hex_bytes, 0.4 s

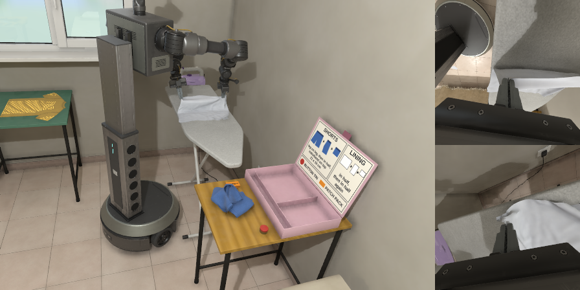R 118 869 2045, 3 95 32, 22 30 -93, 2. L -166 870 1962, 27 93 -26, 94 -19 29, 2. Base. Camera 1049, 5 53 85, 100 -9 0

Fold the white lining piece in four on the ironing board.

79F698A5A85C7F37D8FFFA867AB9028298247F8FFF800800800
